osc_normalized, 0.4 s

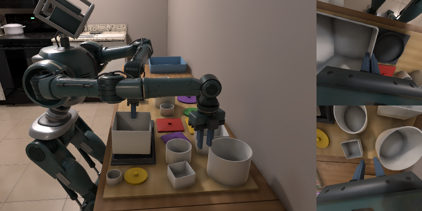R 642 -316 166, 0 0 -100, 87 49 0, 26. L 349 -113 154, -6 5 -100, -17 98 6, 3. Base. Camera 570 -1016 625, -11 90 -42, 99 12 0

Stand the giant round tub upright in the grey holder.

[0.160, -0.006, 0.003, -0.219, -0.167, 0.189, 0.53, 0.024, 0.001, -0.091, 0.000, 0.000, 0.000, 0.99, 0.000, 0.000, 0.000]
